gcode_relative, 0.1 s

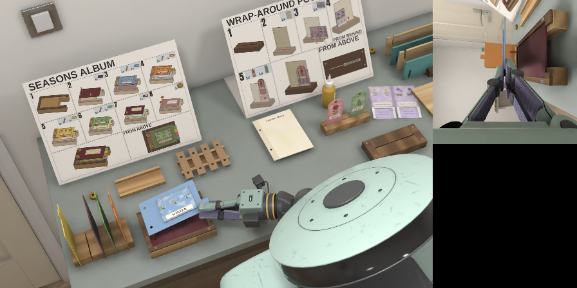R 610 79 107, 51 85 -15, 0 -18 -98, 1. Base. Camera -224 288 1337, 62 -19 -76, -39 -92 -9

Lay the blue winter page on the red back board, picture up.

G91 G1 X-0.2 Y0.2 Z-0.8 A0.0 B0.0 C0.0 S0.0
